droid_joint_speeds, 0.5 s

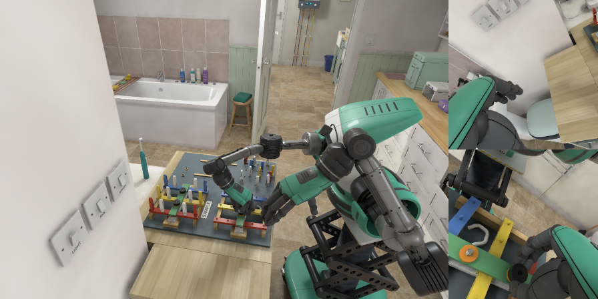R joints 110 -1 -79 43 121 -112 -103, 531 42 76, 0 0 -100, -93 38 0, 20, tips 15 27 125, 25 62 126, 6 62 125, -9 40 59, -21 39 54. L joints 147 65 -75 91 -88 108 -154, 472 347 365, 0 0 -100, -100 0 0, 96, tips 15 12 123, 21 -106 124, 4 -106 125, -13 -107 122, -28 -104 102. Torso joints 133. Base. Camera 671 795 831, -8 -84 -53, -100 9 1

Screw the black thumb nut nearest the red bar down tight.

[-0.02, 0.85, -0.09, 1.30, -0.14, 1.33, 1.95, 0.95, 0.003, 0.009, -0.004, -0.001, -0.005, -0.003, -0.001, -0.004, 0.000, -0.002, 0.002, -0.002, -0.001, 0.002, -0.002, 0.01, 0.00, 0.00, -0.01, 0.00, 0.00, 0.00, 0.00, 0.000, 0.000, 0.000, 0.000, 0.000, 0.000, 0.000, 0.000, 0.000, 0.000, 0.000, 0.000, 0.000, 0.000, 0.000, -0.002, 0.000, 0.000, 0.000]
